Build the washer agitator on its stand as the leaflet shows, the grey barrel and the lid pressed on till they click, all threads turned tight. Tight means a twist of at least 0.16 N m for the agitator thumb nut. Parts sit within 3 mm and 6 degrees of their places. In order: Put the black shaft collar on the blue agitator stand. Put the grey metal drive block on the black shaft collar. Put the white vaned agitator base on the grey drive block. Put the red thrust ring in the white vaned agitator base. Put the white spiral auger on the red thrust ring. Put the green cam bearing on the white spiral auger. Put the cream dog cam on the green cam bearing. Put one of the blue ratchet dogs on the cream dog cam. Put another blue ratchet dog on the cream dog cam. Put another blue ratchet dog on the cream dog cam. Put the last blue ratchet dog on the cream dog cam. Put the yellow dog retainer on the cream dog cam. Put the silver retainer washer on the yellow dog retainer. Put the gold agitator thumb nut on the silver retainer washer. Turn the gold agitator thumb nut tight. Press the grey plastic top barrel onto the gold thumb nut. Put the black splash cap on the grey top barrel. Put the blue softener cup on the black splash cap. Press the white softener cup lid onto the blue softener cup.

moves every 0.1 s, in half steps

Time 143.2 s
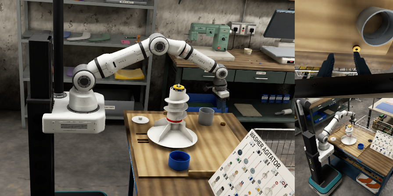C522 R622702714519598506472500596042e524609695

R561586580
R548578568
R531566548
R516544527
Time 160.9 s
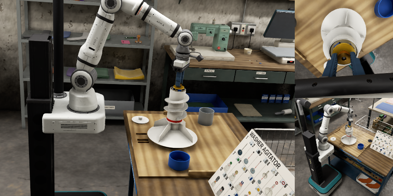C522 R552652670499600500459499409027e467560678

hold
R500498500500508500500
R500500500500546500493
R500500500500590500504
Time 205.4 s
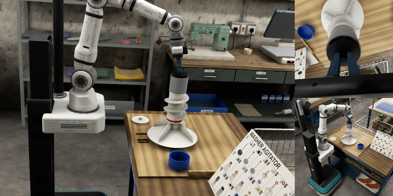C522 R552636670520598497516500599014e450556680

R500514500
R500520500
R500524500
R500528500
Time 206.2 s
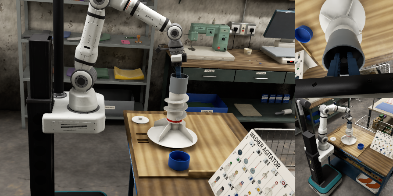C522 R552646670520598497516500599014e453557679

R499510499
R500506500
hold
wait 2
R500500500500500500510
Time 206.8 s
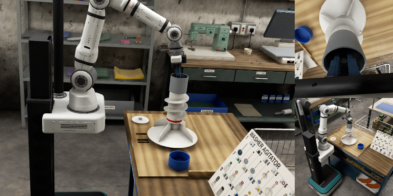C522 R552647670520598497516500599014e453557679

hold
hold
hold
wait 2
R500496500
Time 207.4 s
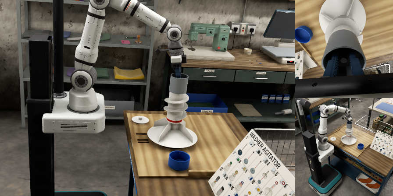C522 R552647670520598497516500599024e453557679

R500488500
R501470499
R506448497
R524438484501500501540
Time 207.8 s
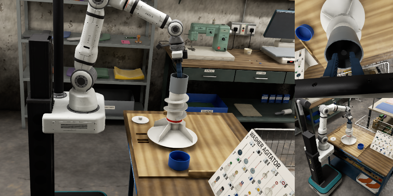C522 R553639669520598497516500599024e452556679

R554440463500500503540
R577468439500498506540
R586502416500498506540
R574538405501500507540
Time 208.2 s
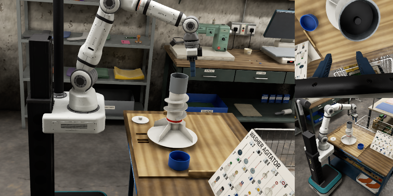C522 R568634656516599498515500599058e466560676

R555564402501500507540
R532586405500500506540
R512598411500500506539
R495604417501498507500
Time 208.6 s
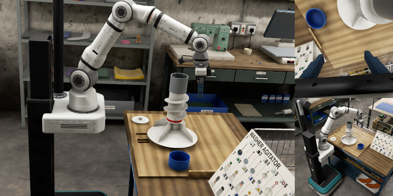C522 R574652637511599499515499599094e482567666

R484608422500498508500
R474610427499500507500
R466612432499500507500
R460612438501500507500
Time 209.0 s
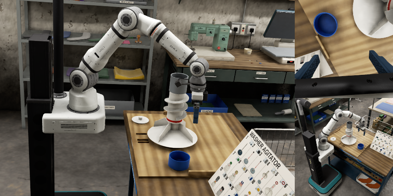C522 R568676622505600500514500599110e489574657

R456614442501498507500
R453614445500498506500
R450614451500500506500
R455602461500500506500
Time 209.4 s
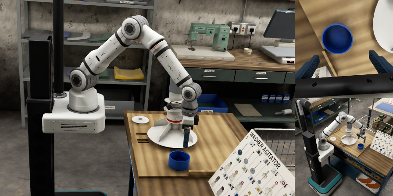C522 R559700611501600501513499599110e495581648

R467578473
R483548486
R491526494
R496512499
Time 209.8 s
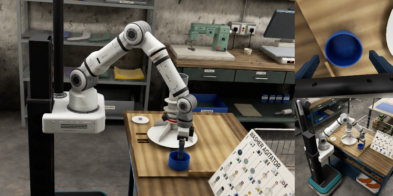C522 R555709608500600501513499599110e498586643

hold
hold
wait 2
R500508500
R500520500
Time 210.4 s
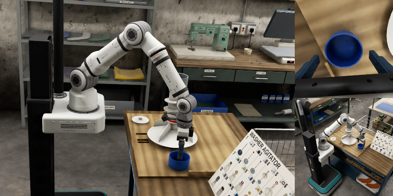C522 R555710608500600501513500599110e498587643

R500536500
R500546500
R500544500
R501534499
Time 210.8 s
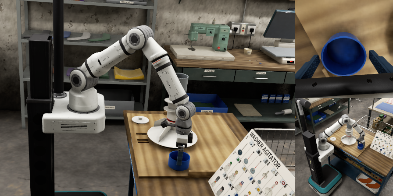C522 R555718608500600501513499599110e502591641

R500520500
R500510500499500501478
hold
hold
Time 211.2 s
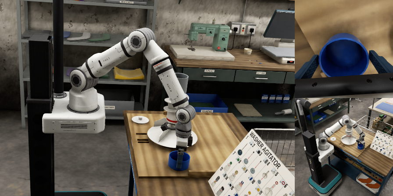C522 R555721608499600500513500599109e503593640

hold
hold
hold
R500498500
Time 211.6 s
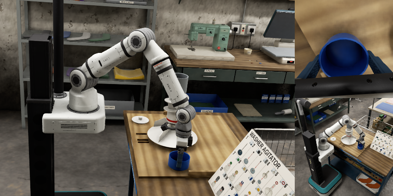C522 R555721608499600500513500599095e503593640

R500490500501500499492
R499474501
R499436507
R500398514
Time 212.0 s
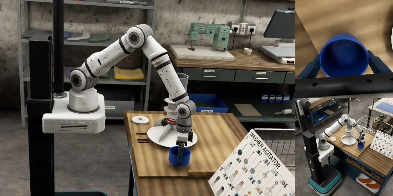C522 R555712609500600501513499599095e501589642

R499374524
R497368531
R499368535
R497370540
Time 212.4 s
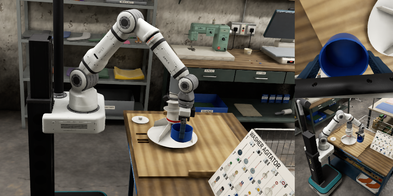C522 R555685615500600500513500599095e489576651

R497372542
R499372547
R497374551
R496376555
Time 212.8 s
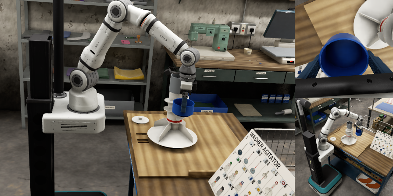C522 R554659625500600500513500599095e478566661

R497378559
R497382565
R499386572
R496392581
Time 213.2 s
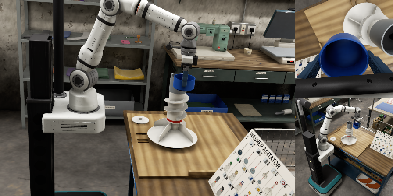C522 R554634639500600500513500599095e468561669

R496404592
R495422602
R495460610
R495500608
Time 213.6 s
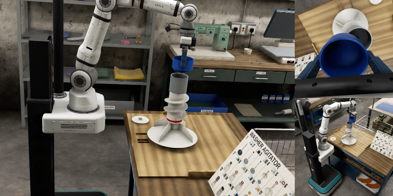C522 R553622661500600500513500599095e462559676

R496532581
R499544547
R499536518
R500522506
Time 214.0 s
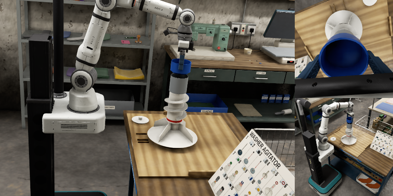C522 R552629670500600500513500599095e461558678

R499510501
R500508500
R500504500
hold
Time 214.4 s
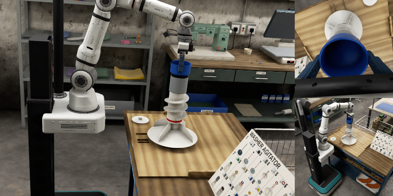C522 R552630670500600500513500599095e461558678

hold
R500500500
R501504499
R501510499499500501500
R500514500
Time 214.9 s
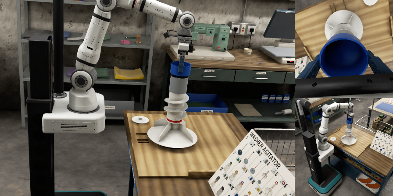C522 R552632670499600500513500599095e461558678

R500516500
R500516500
R499512499
R500506500
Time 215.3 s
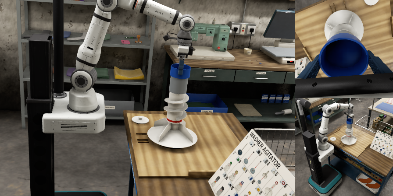C522 R552635670499600500513500599095e462559678

hold
hold
R500500500500500500510
hold
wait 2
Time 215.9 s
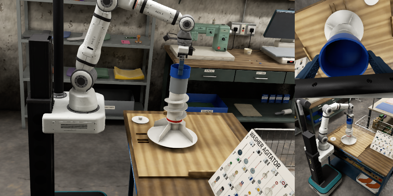C522 R552635670499600500513500599104e462559678

hold
hold
R500494500
R500486500
R500472500
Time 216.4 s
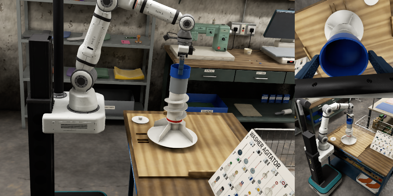C522 R552634670499600500513500599105e462558678

R500454500
R487438504500500500460
R465428513501500501460
R437448530500502503460
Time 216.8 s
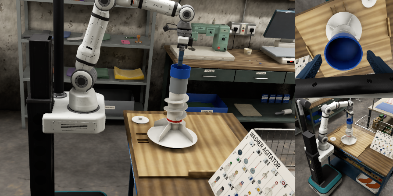C522 R550622671499600500513500599095e458557679

R413492549500502506460
R404538563500502506460
R410568568501502507460
R423588570501502507468
